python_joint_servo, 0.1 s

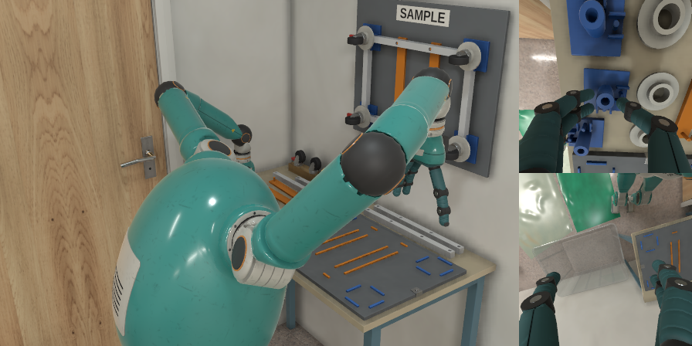R joints -4 140 51 101 139 -95 -46, 366 -243 1191, 0 0 -100, 0 100 0, 126, tips 0 -75 146, 12 74 147, -12 74 147. L joints 84 125 -106 105 -73 53 3, 251 612 852, 0 0 -100, 97 23 0, 31, tips 0 24 146, 12 -24 147, -12 -24 147. Torso joints 445. Base. Camera -267 -1138 1691, 29 88 -38, 95 -33 -3
right.servo_j([-0.076, 2.439, 0.892, 1.768, 2.419, -1.659, -0.799])
right.gripper.move(0.126)
right.move_thumb(0.000, -0.075, 0.146)
right.move_index(0.012, 0.074, 0.147)
right.move_middle(-0.012, 0.074, 0.147)
left.servo_j([1.466, 2.178, -1.854, 1.830, -1.272, 0.927, 0.060])
left.gripper.move(0.031)
left.move_thumb(0.000, 0.024, 0.146)
left.move_index(0.012, -0.024, 0.147)
left.move_middle(-0.012, -0.024, 0.147)
torso.move(0.445)
base.move(0.000, 0.000, 0.000)

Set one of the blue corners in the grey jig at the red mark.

left.servo_j([1.454, 2.159, -1.873, 1.826, -1.273, 0.893, 0.063])
left.gripper.move(0.018)
left.move_thumb(0.000, 0.018, 0.144)
left.move_index(0.012, -0.020, 0.146)
left.move_middle(-0.012, -0.020, 0.146)
